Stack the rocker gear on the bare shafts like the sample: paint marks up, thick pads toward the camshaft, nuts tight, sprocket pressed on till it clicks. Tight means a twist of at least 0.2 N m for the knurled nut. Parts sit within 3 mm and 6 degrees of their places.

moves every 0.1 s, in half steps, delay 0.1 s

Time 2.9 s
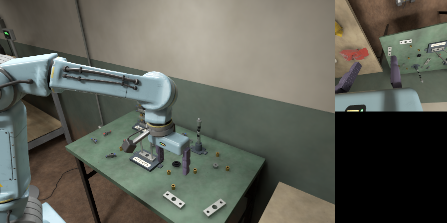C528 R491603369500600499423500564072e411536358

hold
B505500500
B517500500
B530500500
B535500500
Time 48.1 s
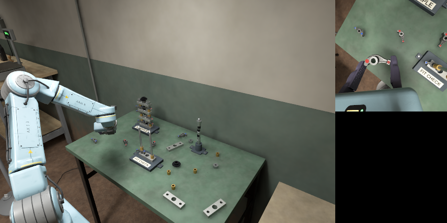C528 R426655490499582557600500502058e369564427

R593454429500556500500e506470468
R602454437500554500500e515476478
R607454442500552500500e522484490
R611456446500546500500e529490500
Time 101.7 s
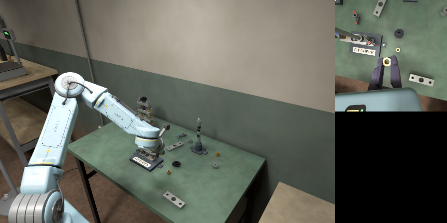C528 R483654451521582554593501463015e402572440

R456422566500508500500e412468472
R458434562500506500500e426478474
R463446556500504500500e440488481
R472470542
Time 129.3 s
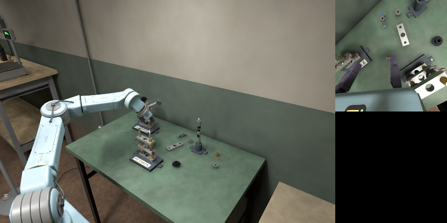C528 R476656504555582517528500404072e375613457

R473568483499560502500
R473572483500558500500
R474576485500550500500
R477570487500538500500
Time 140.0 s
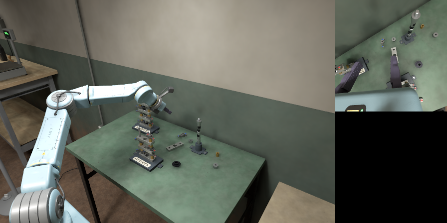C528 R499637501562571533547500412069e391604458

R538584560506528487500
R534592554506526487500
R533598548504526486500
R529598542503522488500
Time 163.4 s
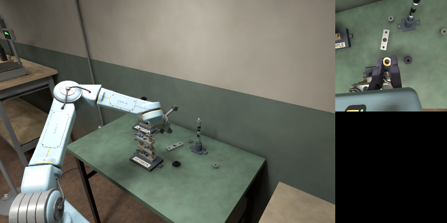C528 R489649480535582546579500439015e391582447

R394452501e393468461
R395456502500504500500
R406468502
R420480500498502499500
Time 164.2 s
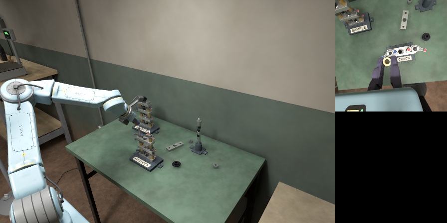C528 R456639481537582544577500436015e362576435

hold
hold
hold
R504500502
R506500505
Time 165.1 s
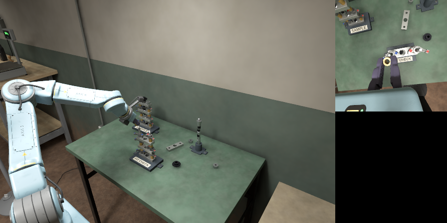C528 R457639482537582544577500436015e363577436

R508502506
R506506505
R503508504
R502508501
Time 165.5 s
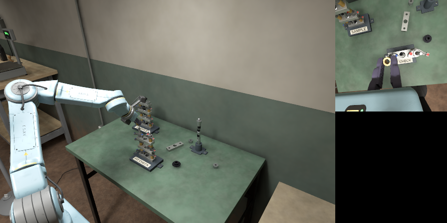C528 R459640484537582544577500436015e365577437

R501510498e499510506
R500510500
R500510500
R500510500
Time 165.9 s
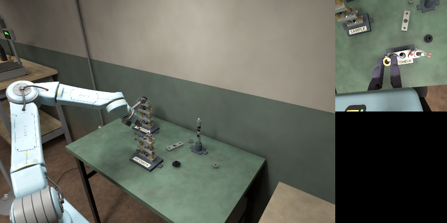C528 R459642484537582544577500436015e364579438

R500512500
R500512500
R500510500
R500512500
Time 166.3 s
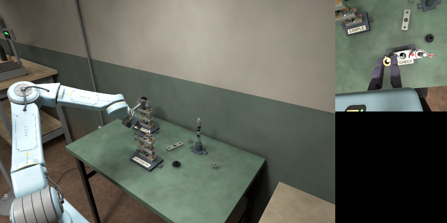C528 R459644484537582544577500436015e365580439

R498510499
hold
hold
R499510502
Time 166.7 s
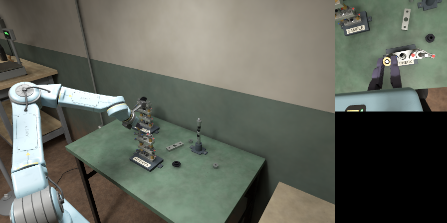C528 R459646484537582544577500436015e365581440

R499520502
R500526500
R500524500
R500520500
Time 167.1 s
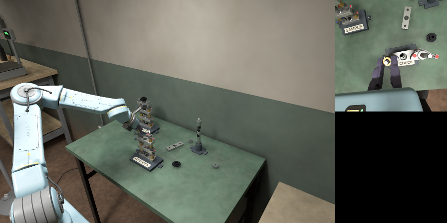C528 R459650484537582544577500436015e365583441

R500514500
R499508502
hold
hold
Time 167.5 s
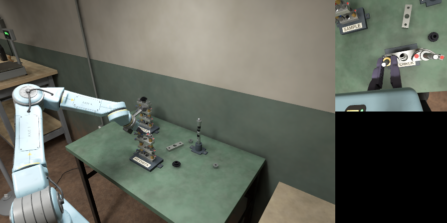C528 R459652484537582545577500436015e365583442

R501504498499500502532
R504502497
R504500497
R502496496
R495486491e489496495
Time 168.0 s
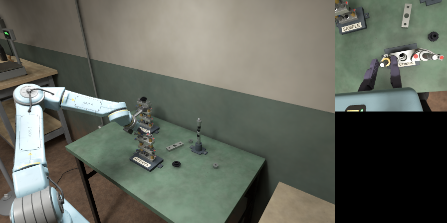C528 R460652483536582544577500436042e366583442

R491470487
R495446482499502502500
R510428483496504503500
R544432501493508506500e537476495
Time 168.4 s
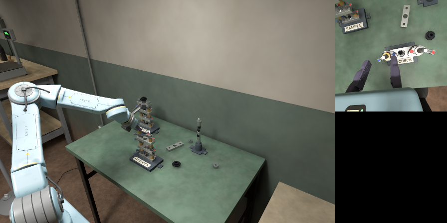C528 R459644480536582544577500436047e365577437

R576446522489512508500e571496522
R595472533486514511500e597512539
R597496534486516516500e608524544
R583538530486518516500
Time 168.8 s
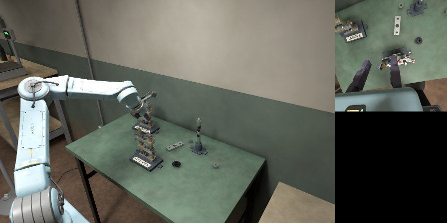C528 R475634485534588533570500429047e384578444

R568574525486518516500
R550594521488516516500
R542602515488516516500
R534602512491514515500
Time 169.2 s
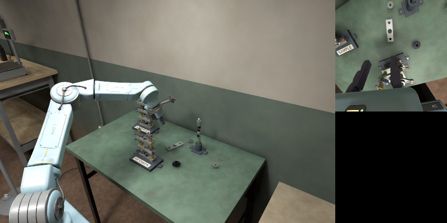C528 R489650490526595519560500420047e402591452

R530598512491512514500
R524588509495510511500e543562520
R516574508497506507500
R509552504
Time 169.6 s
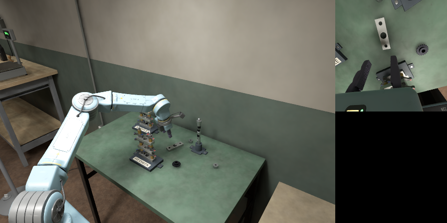C528 R495671492518598511553500415047e412604457

R505536503
R500518500
R500506500
hold
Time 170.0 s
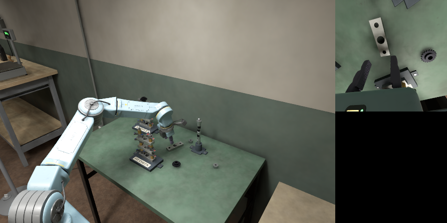C528 R496677492517598511552500415047e413607457

hold
hold
Re508482493
Re517462483
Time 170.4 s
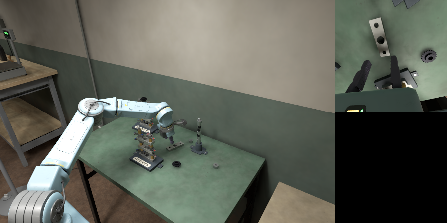C528 R496677492517598511553500415047e414606457

R501498498500502500500e523456480
Re525458481
Re525460479
Re528464478
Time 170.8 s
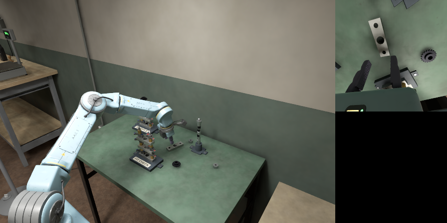C528 R496677492517598511552500415047e419596452

Re528468478
R499498502e528470478
Re531470477
Re531474477
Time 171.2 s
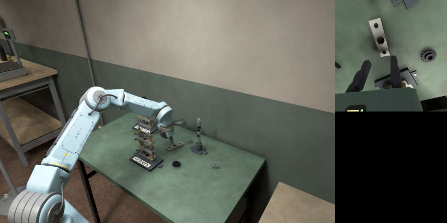C528 R496677492517598511552500415047e426590448

Re532476475
Re531480477
Re532480475
R500498500e531484477
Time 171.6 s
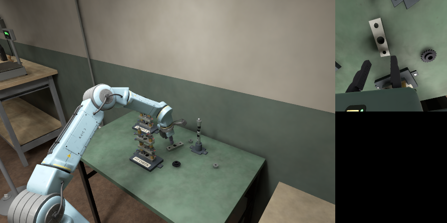C528 R496678492517598511552500415047e432585442

Re531486477
Re526490481
hold
hold
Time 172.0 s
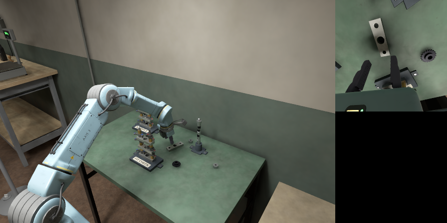C528 R496677492517598511552500415047e437583439

hold
hold
R501514498
R503528499e496518514
R502528501e492520516
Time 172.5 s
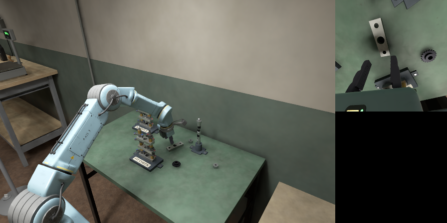C528 R496679492517598511552500415047e437585440

R499522502e492514512
R500512500e495508506
R500506500501498498500e493504506
R500502500e494502504
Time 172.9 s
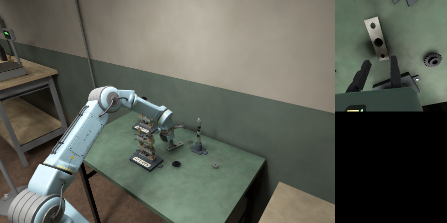C528 R496683492517598511552500415047e436587442

R500502500500500500500
hold
hold
R496512505500500500494e493512510
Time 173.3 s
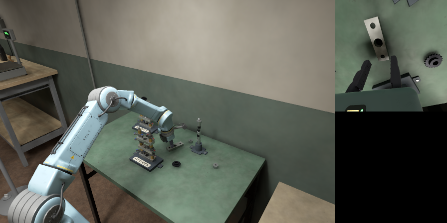C528 R496684492518598511552500415047e436588442

R494526508e489524519
R494532508
R499528502
R500522500
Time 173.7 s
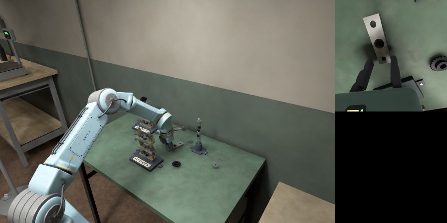C528 R495689493518598511552500415041e434592445

R500516500
R500510500
hold
R500500500
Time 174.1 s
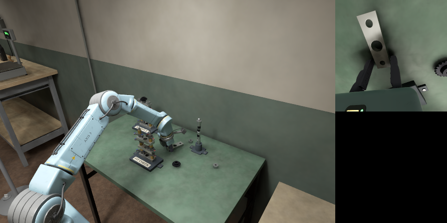C528 R495692493518598511552500415041e435594446

hold
R500500500500500500460
R500500500
hold
hold
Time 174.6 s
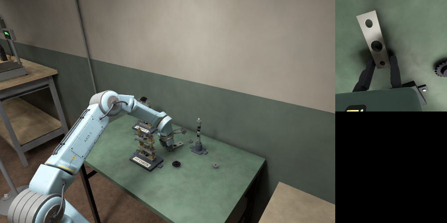C528 R495692493518598511552500415030e435594446

hold
hold
R500496500
R500478500
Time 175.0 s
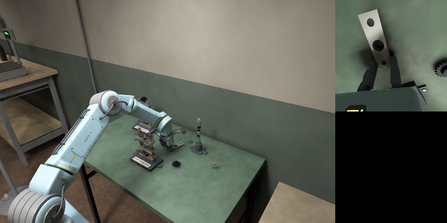C528 R495692493518598511552500415030e435593446

R496458505500502500500
R481440522500514500500
R464428543500528500500
R450426556500540500500
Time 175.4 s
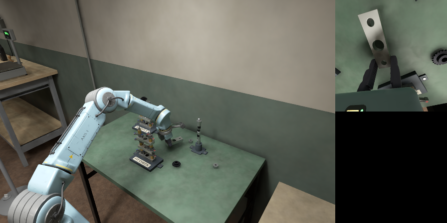C528 R492680498519598509543500410030e428589446

R443430560500550500500
R440434552499554502500
R439434540499556502500
R440432520500556500500
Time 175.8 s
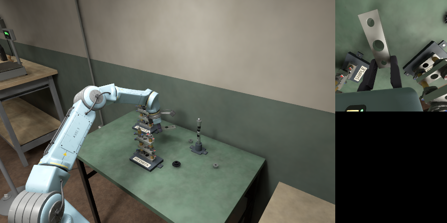C528 R479664509521598501504500400030e417590450

R439428502500556500500
R441426479502556501500
R446430459499556502500e455446472
R448434440499554502500e455436464
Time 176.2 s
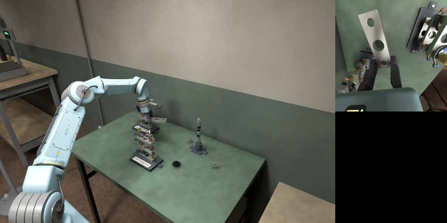C528 R466649506519598493463501407030e406582447

R453440430499548502500
R461454429499538502500
R469470435498526499500
R480494453498514499500
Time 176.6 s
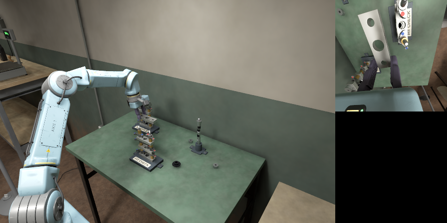C528 R457638491517598488438501422030e396569438

R488512474
R496514489
hold
hold
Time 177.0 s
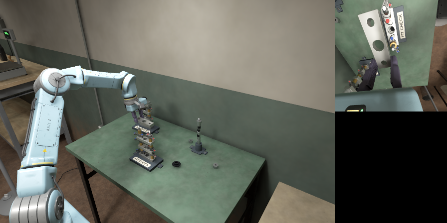C528 R456640488516598487436500423030e394568437

R500502500
hold
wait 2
R501500498
R501500494
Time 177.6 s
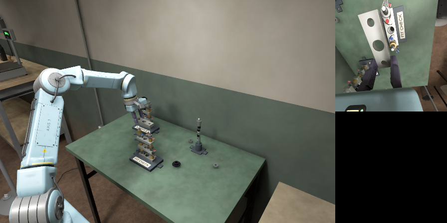C528 R456640488516598487436500423030e394568437

R501498489
R499498488
R499500488
R501500489
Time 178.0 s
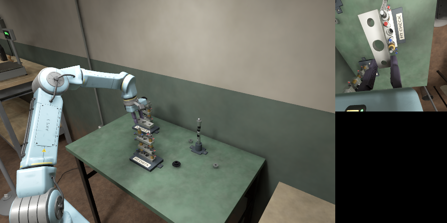C528 R455640486516598487436500423030e393566435

R501498489
R500500491
R498500490
R501500489
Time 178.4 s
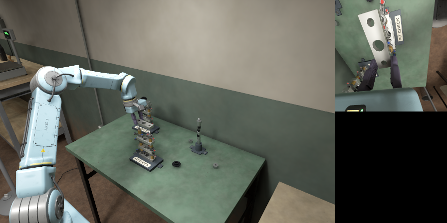C528 R455640483516598487436500423030e392565434

R501500489
R500502491
R499506493
R499508497
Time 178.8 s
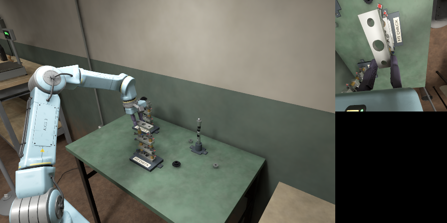C528 R455641481516598487436500423030e392564433

R500510500
R500510500
R501510498
R500510500
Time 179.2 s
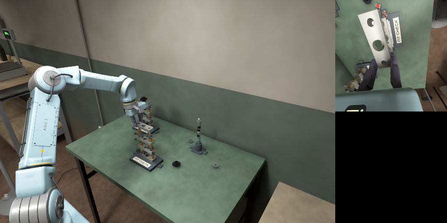C528 R455643481516598487436500423030e392565434

R500510500
R500510500
R500510500
R500510500
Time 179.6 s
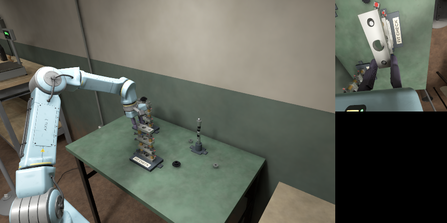C528 R455645481516598487436500423030e392566435

R500508500
hold
hold
hold
R500506500
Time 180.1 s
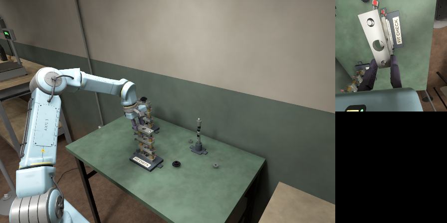C528 R455647481516598487436500423030e392566435

R500510500
R500510500
R500508500
hold
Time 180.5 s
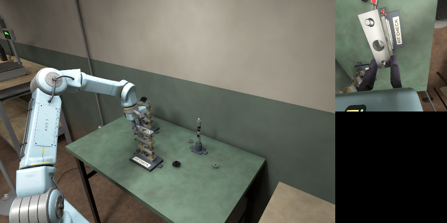C528 R455648481516598487436500423030e391567436

hold
hold
R499502497502500501513
R495502496
hold
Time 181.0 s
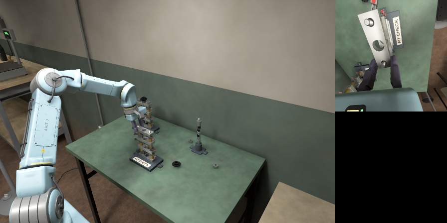C528 R455649481517598487436501423033e391567436

R498496499
R500480500
R501460503
R521442512498498499500
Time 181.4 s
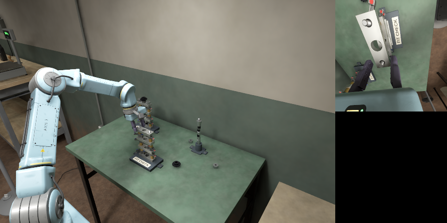C528 R455646480516598487436501423043e391565434

R546432519
R579442524497494496500
R601458525495490496500
R613472522494488493500
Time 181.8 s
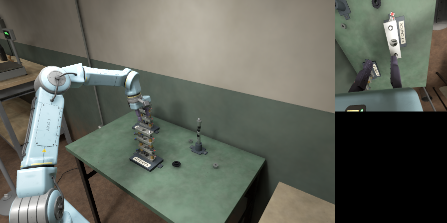C528 R467633485519597486439500421043e402568437

R618478516494488493500
R617480509495486491500
R620486499495486491500
R620490488496484489500
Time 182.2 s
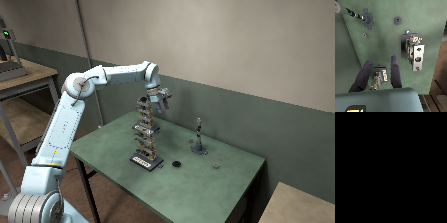C528 R493628487525595484447500415043e421577441

R619496481496482489500e585532493
R618498474494482489500e583532488
R618500469495484487500e580534485
R615506466497482488500e575534482
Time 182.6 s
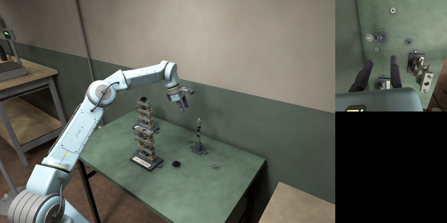C528 R519627482534593484458500409043e440585439

R611514461497482488500
R599536458497484488500
R583560455497484488500
R561580451497484488500
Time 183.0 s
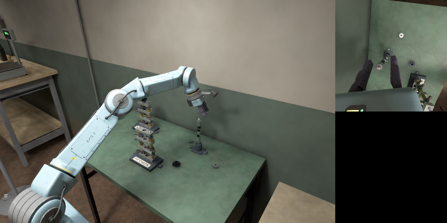C528 R541633474544589486470500405043e451592436

R538596452497484488500
R519604456499484488500
R510610456498486490500
R502608459498488490500
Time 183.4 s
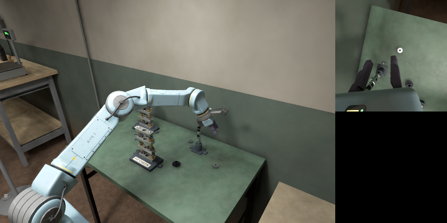C528 R549654463552585490481500402043e448594439

R498608462499490493500
R495594469500494496500
R496580476500496496500
R496560485
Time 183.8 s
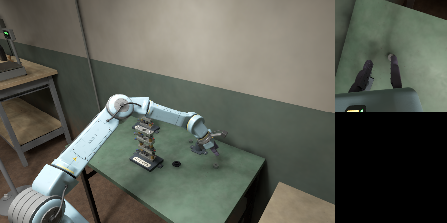C528 R549675455556583493488500401043e448599442

R498540490
R499520497
R500508500
R500502500
